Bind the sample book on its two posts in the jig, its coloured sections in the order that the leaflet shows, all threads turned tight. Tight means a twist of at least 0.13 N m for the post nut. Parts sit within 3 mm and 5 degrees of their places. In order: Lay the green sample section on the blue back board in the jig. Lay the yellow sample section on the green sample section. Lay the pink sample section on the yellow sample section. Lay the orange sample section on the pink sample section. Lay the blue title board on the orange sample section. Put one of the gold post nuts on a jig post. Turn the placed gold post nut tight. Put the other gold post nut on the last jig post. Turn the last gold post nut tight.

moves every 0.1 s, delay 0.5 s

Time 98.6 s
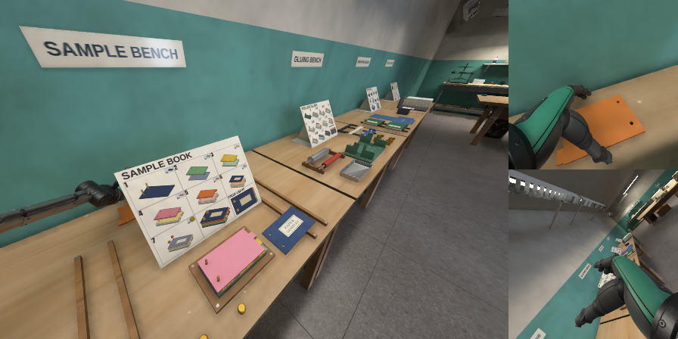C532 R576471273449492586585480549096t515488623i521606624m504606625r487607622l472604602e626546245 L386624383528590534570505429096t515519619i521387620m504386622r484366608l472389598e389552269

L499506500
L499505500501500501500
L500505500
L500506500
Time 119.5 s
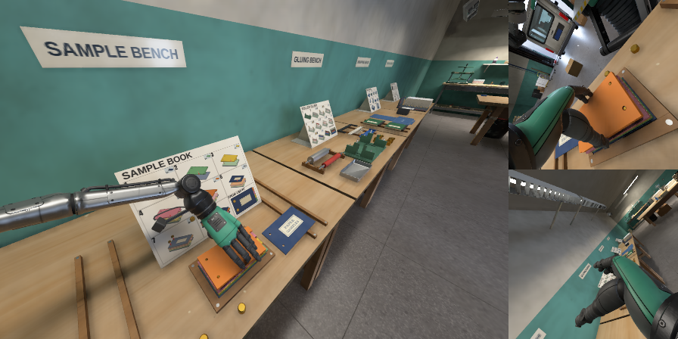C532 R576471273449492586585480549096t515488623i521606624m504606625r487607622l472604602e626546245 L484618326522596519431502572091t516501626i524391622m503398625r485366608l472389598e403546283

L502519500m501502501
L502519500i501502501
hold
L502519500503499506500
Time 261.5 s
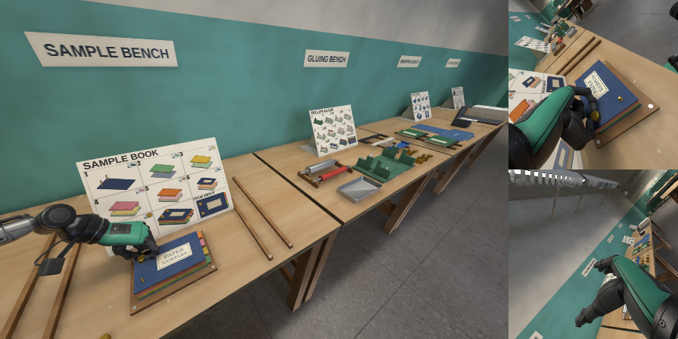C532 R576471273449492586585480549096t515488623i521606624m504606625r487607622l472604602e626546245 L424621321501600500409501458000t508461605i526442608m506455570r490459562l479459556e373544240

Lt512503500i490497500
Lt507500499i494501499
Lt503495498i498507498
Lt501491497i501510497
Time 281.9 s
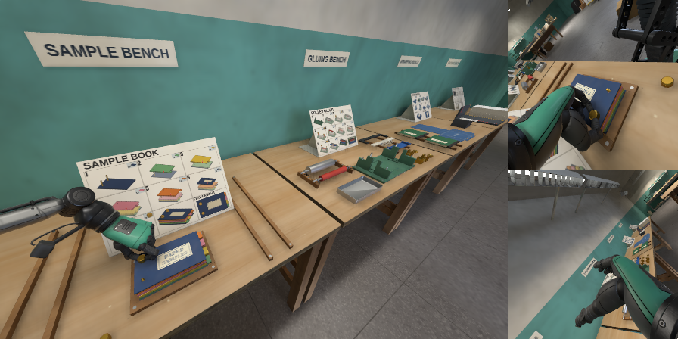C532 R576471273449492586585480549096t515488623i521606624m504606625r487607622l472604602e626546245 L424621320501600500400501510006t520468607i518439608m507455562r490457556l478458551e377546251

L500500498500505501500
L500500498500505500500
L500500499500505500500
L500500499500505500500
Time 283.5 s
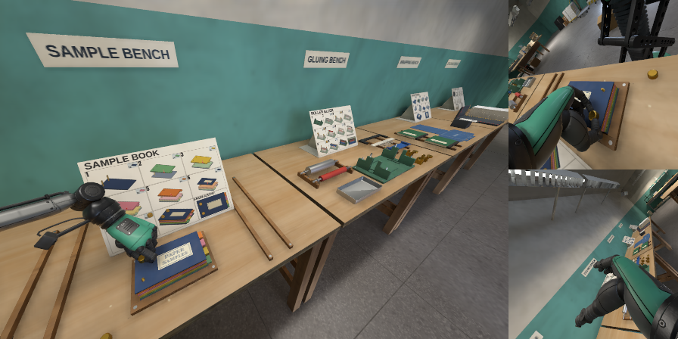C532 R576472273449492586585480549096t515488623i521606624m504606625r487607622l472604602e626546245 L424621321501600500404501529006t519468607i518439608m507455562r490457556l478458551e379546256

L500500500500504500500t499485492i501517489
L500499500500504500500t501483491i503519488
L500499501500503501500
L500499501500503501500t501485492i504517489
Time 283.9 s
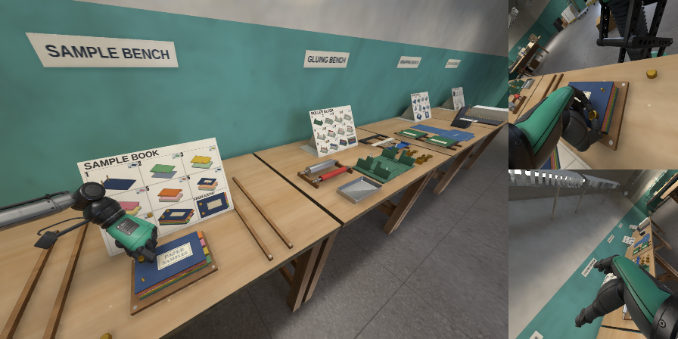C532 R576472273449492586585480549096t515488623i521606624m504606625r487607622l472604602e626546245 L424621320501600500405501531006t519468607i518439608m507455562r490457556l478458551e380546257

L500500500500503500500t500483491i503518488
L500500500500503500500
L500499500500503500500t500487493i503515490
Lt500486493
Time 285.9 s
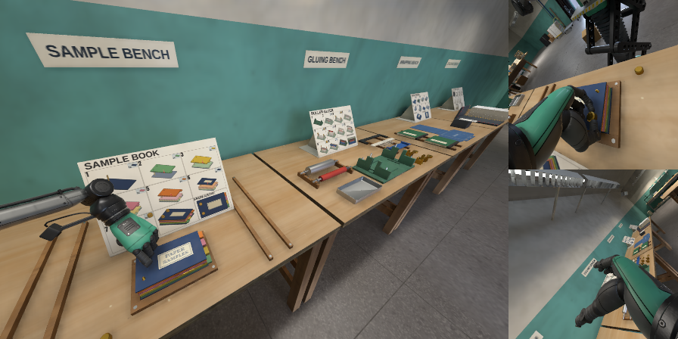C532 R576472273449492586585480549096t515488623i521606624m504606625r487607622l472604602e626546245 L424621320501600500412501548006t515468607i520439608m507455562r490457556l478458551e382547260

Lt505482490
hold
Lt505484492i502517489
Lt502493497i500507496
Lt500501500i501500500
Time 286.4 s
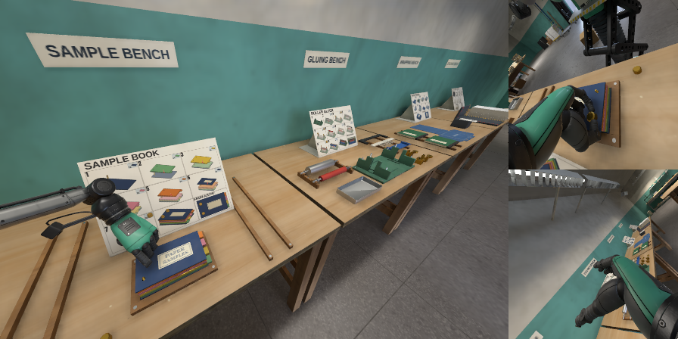C532 R576472273449492586585480549096t515488623i521606624m504606625r487607622l472604602e626546245 L424621320501600499414501551006t516468607i520439608m507455562r490457556l478458551e382547261

Li501499500
Lt499502500i500498500
Lt499503500i500497500
Lt499505500i500494500m500500501
Lt500505500i499494500m500501505r500500503l500501501
Lt501502500i498496500m500501506r500502506l501502505
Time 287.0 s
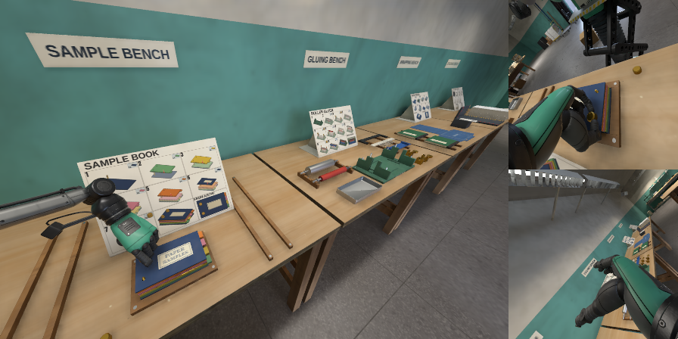C532 R576472273449492586585480549096t515488623i521606624m504606625r487607622l472604602e626546245 L424621320501600499414501551007t516469607i519438608m507455562r490457556l478458551e382547261

Li499499500m500500506r500504506l500502504
Lt502499499i499500499m500500506r500502505l501502506
Li499500499m500501505r500499503
Lm500501504r500499503l501501504
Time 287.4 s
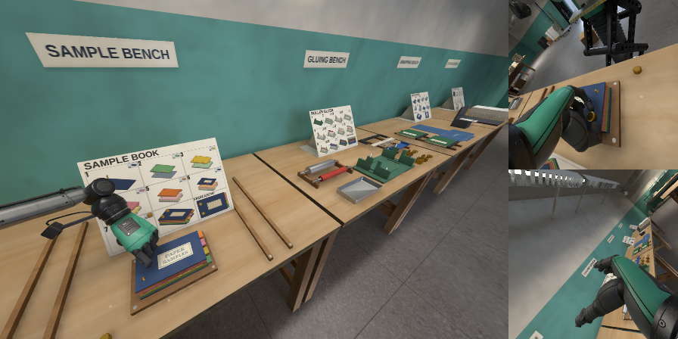C532 R576472273449492586585480549096t515488623i521606624m504606625r487607622l472604602e626546245 L424621320501600499414501550014t515473607i519434608m507455563r490457556l478458551e382547261

L501499501r500500502l500500502
L502499502501500501500
L502499503r500501501l500500501
L502499502501499501500
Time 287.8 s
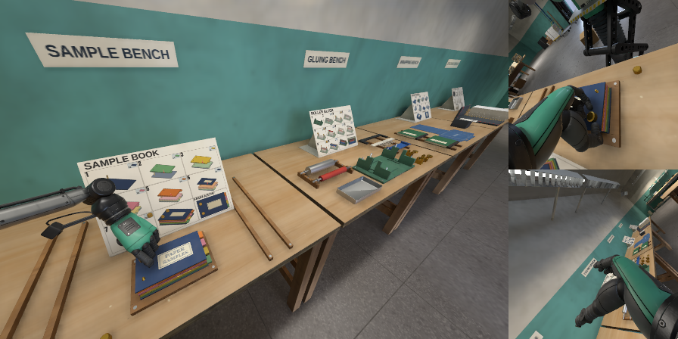C532 R576472273449492586585480549096t515488623i521606624m504606625r487607622l472604602e626546245 L424621320501600499414501550015t517474607i518432608m507456571r490460563l479461556e382547261

hold
hold
hold
Lt500496500i500504500
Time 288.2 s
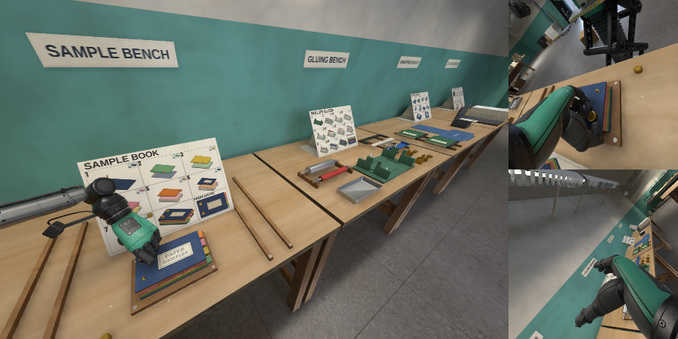C532 R576472273449492586585480549096t515488623i521606624m504606625r487607622l472604602e626546245 L424621320500600500414500550015t517474606i517432607m507457574r490459565l479461559e382547261

Lt500495500
Li500504500
Li500504500
Lt500503500i501504500
L501500499i501505500
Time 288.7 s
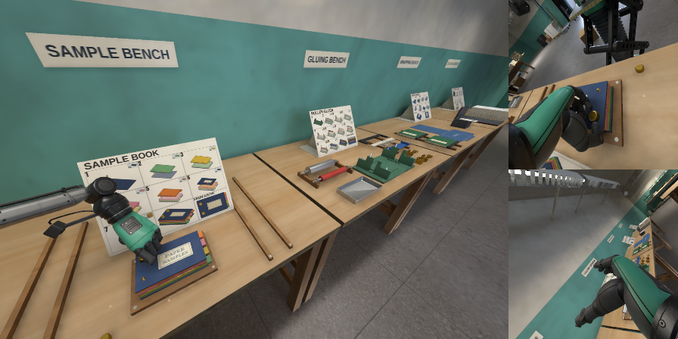C532 R576472273449492586585480549096t515488623i521606624m504606625r487607622l472604602e626546245 L425621321500600501413499550015t517474606i517432607m507457574r490460566l479461560e382547261

Li501505500
Lt500497499i500502499l500500499
Lt501492498i501505497m500500497r500500497l500500498
Lt501493498i501503497l501500497
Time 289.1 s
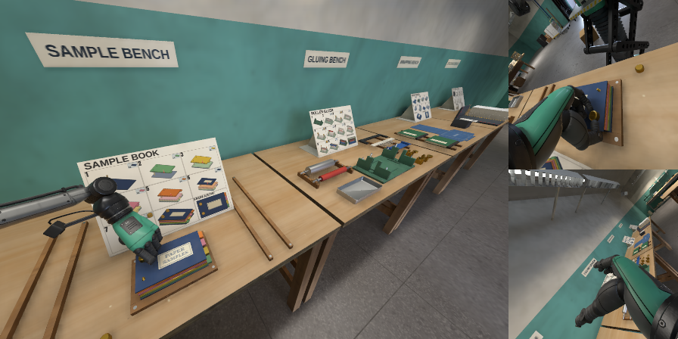C532 R576472273449492586585480549096t515488623i521606624m504606625r487607622l472604602e626546245 L425621321500600501413499550008t517470606i518437607m507457574r490460566l479461560e382547261

Lt501494498i501505498m500500497r500500497
Lm500500497r500500497l501499497
Lt501494498i501507497m500500497r500500497
Lt501493497i501508496m500500497r500500497l500500498
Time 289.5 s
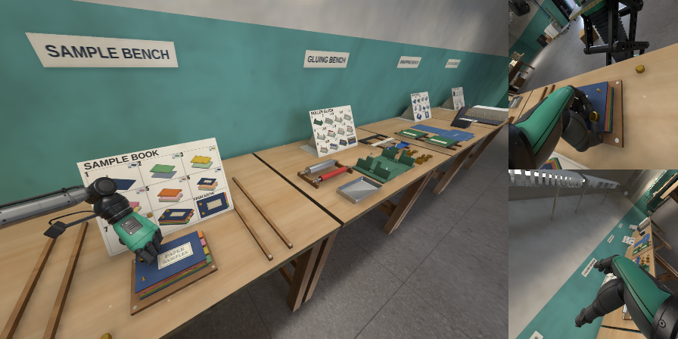C532 R576472273449492586585480549096t515488623i521606624m504606625r487607622l472604602e626546245 L425621321500600501413499550008t517472606i518440608m507457574r490460566l479461559e382547261

Lt501492496i502510495m500500497r500500497l500500498
Lt501491495i502511494m500500497l500500498
L500500500500502500500t501490495i502512494m500500497r500499497l500499498
L500500500500505500500t501489494m500500497l500499498
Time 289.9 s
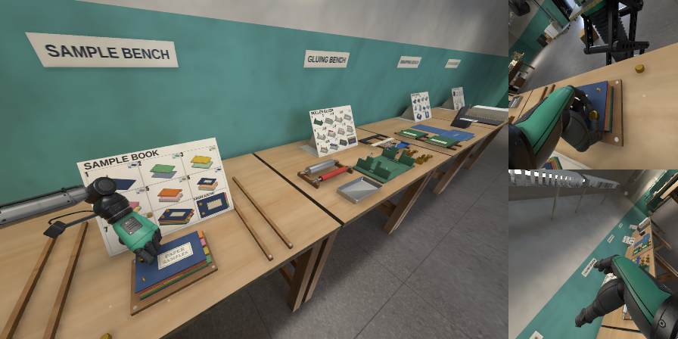C532 R576472273449492586585480549096t515488623i521606624m504606625r487607622l472604602e626546245 L425621321500600501413500550006t518469606i519439608m507456570r490460562l479461556e382547261

L500500499500507500500i502513493m500499498
L500500500500507501500r499499499l500499499
L500500500500507501500
L500500500500508500500
L500500499500508500500t499489494m500499499r500498499l500499499
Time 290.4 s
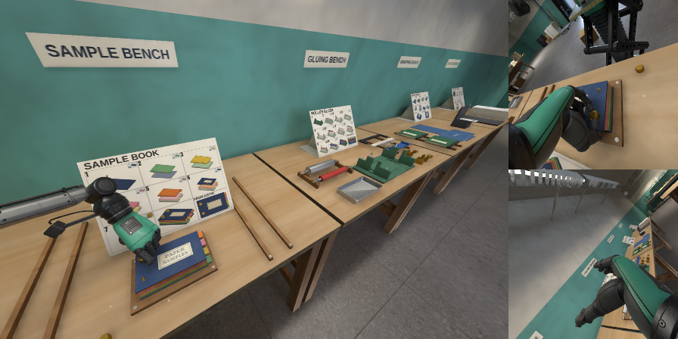C532 R576472273449492586585480549096t515488623i521606624m504606625r487607622l472604602e626546245 L425621321500600500414500551006t518469606i519439608m507456565r491460558l479460553e383547261

L499500499500508501500
L499500499500508501500
L499500500501508500500
L499500500501507500500
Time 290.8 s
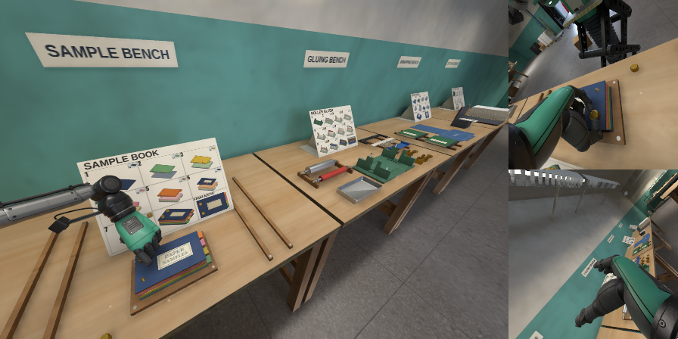C532 R576472273449492586585480549096t515488623i521606624m504606625r487607622l472604602e626546245 L425621321500600500419500559006t519469606i520439608m507455563r490459557l478459551e384547263

L499500499500504500500i501512494
hold
Li501513493
hold
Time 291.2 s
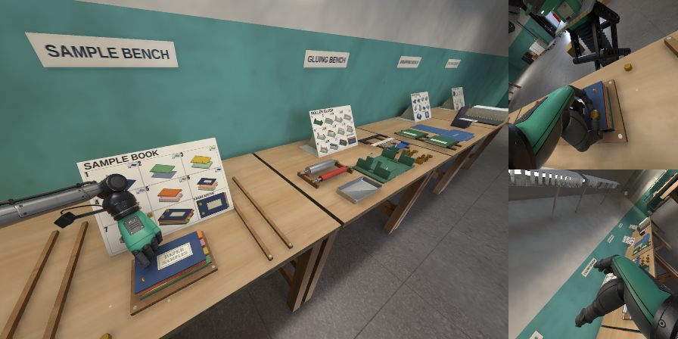C532 R576472273449492586585480549096t515488623i521606624m504606625r487607622l472604602e626546245 L425621321500600500426500568006t519468606i520439608m507455562r490457556l478458551e385548266

Lt500494497i500508496
Lt500499499i500502499
Lt501501500i501499500
Lt501502500i501498500
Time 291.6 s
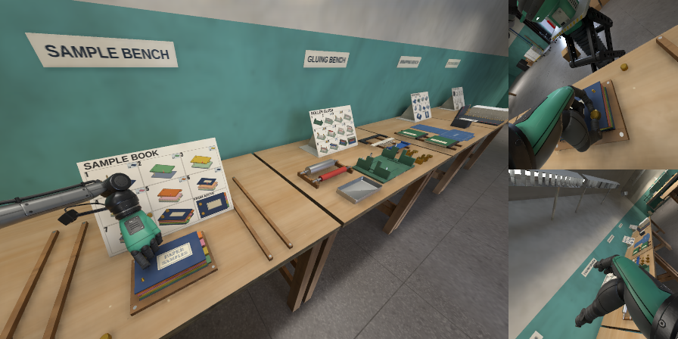C532 R576472273449492586585480549096t515488623i521606624m504606625r487607622l472604602e626546245 L425621321500600500431500572006t518468606i520439608m507454562r490457556l478458551e386548267

L499500499500498501500t500503500i500498500
L498500499500493500500t500503500i500498500
L498500499500487500500t499506500i499494500m500501503r500502502l500501502
L498500499500482500500t499504500m500501506r500501504l500501503e491496487
L499499499500478500500i498496499m500500507r500502507l501502506
L499499500501475499500m500500506r500501506l500501504
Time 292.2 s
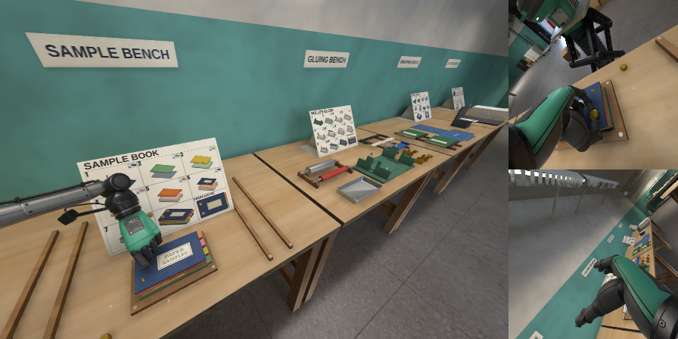C532 R576472273449492586585480549096t515488623i521606624m504606625r487607622l472604602e626546245 L425621320500600500431500572009t518470606i520437608m507454562r490457556l478458551e386548267

L499500500501474499500m500500505r500500504
L499499500500473499500m500501504r500500502l500500502
L499499500500475500500m500501503r500500502
L499500500500478500500
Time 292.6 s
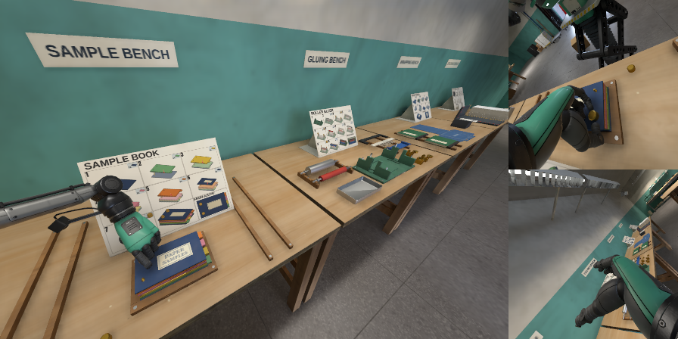C532 R576472273449492586585480549096t515488623i521606624m504606625r487607622l472604602e626547245 L424621320499600500418499557016t517475606i519432608m507456566r490458558l478459553e384547263

L500500500501483499500r500500502l501500501
L500500500501488499500r500501501
L499500500500492500500l500500501
L500500500500496500500
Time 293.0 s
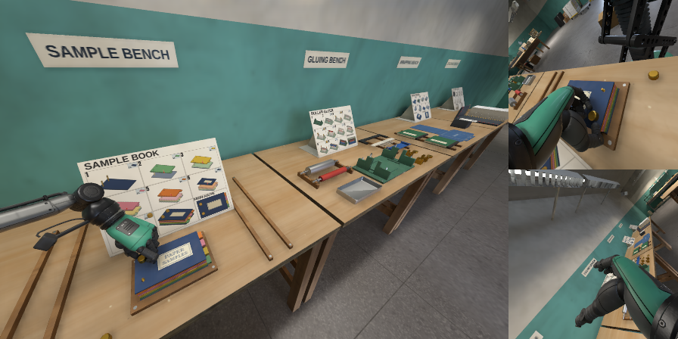C532 R576472273449492586585480549096t515488623i521606624m504606625r487607622l472604602e626547245 L424621320499600500402499522016t517475606i517431607m507456573r490459564l478460557e379547255

Ll500501501
hold
hold
Lt500496500i500504500
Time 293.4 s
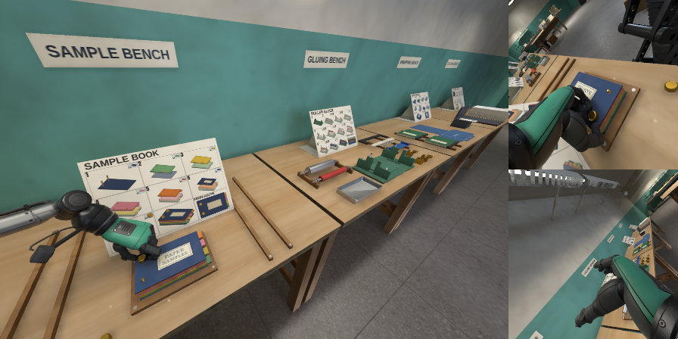C532 R576472273449492586585480549096t515488623i521606624m504606625r487607622l472604602e626547245 L424622320500600500400500499016t517475606i517431607m507456574r490460566l479460558e376547249

Lt500495500
Li500505500
L500500501i500505500
hold
Lt501499500i501505500
Lt501497500i500499500
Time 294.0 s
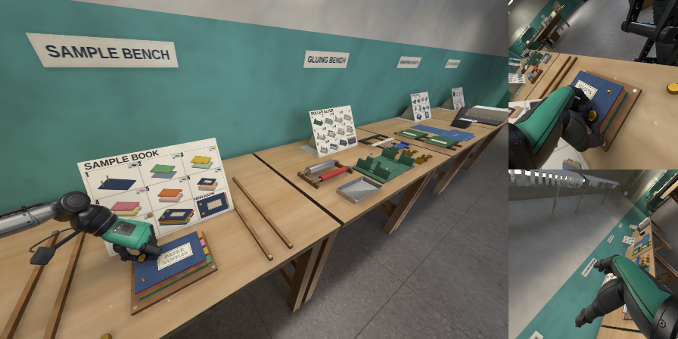C532 R576472273449492586585480549096t515488623i521606624m504606625r487607622l472604602e626547245 L424622320500600500400500497015t517475606i517432607m507456574r490460566l478461559e376547248

Lt501498498i501504498
Lt500493496i501508495m500500497r500500497l501500498
Lt501489494i502513493
Lt501489495m500500497r500500497l501499497
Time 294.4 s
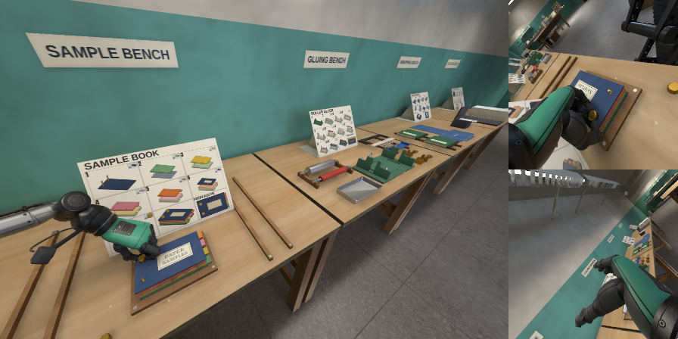C532 R576472273449492586585480549096t515488623i521606624m504606625r487607622l472604602e626547245 L424622320500600500400500497008t517470607i518438608m507457574r490460566l478461559e376547248

Lt502487494i503514493m500500497r500500497l501500497
Lm500500497r500500497
Lt502486494i503515493m500500497r500500497l500500498
Lt501485492i502517490m500500497r500500497l500500498
Lt501483491i501518489m500500497l500500498
Lm500500497r500499498l500499498
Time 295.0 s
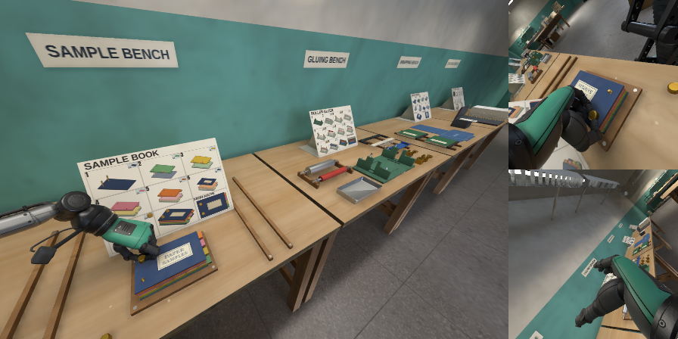C532 R576472273449492586585480549096t515488623i521606624m504606625r487607622l472604602e626547245 L424622320500600500400500497006t517468606i518439607m507456571r490460563l479460557e376547248

Lt502486492i503516491m500500497r500499498
hold
hold
Lt502484492i503517490m500499499r499499499l500499499
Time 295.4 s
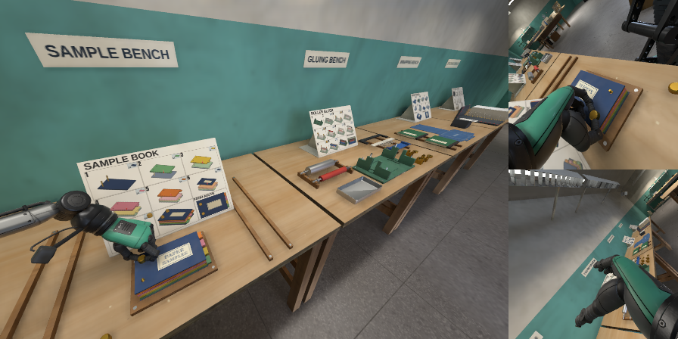C532 R576472273449492586585480549096t515488623i521606624m504606625r487607622l472604602e626547245 L424621321500600500400500497006t518468606i519439608m507456567r490460559l479461554e376547248

hold
Lt502483491i503518489
Lr500498499
hold
L500500499500502500500
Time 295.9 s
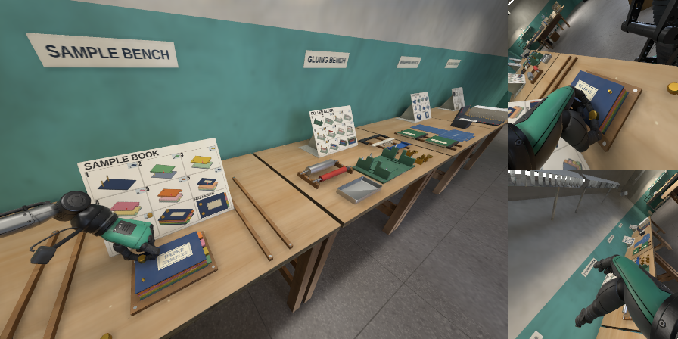C532 R576472273449492586585480549096t515488623i521606624m504606625r487607622l472604602e626547245 L424622320500600500400500497005t517468606i518439608m507456563r491460557l479460552e376547248

L500500499500503500500
L500500499500504500500
L500500499500504501500e501497504
L500500499500504501500e502496506
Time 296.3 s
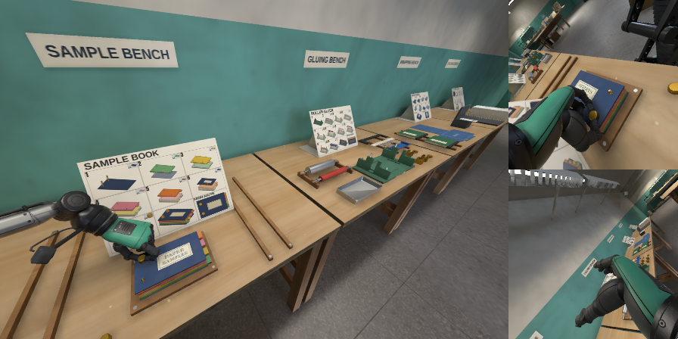C532 R576472273449492586585480549096t515488623i521606624m504606625r487607622l472604602e626547245 L424621321500600500400500497006t517468606i519439608m507455563r490458556l478459551e376547248

L500500499500505500500
L500500499500507500500
L500500499500510500500
L500500499500511500500
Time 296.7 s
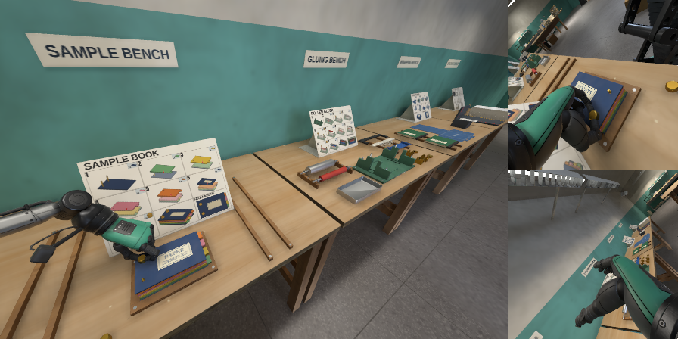C532 R576472273449492586585480549096t515488623i521606624m504606625r487607622l472604602e626547245 L424621320500600500400500501006t517468606i519439608m507455563r490457556l478459551e376547249

L500500499500510500500
L499500498500507501500
L499500498500505501500
L499500498500504501500
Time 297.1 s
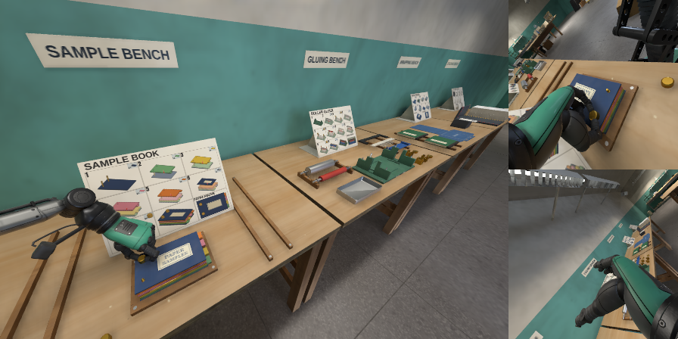C532 R576472273449492586585480549096t515488623i521606624m504606625r487607622l472604602e626547245 L424622321500600500400500509006t518468607i519439608m507455563r490457556l478459551e377546251

L499500498500504500500
L499500498500504500500
L499500498500504500500
L499500498500504501500
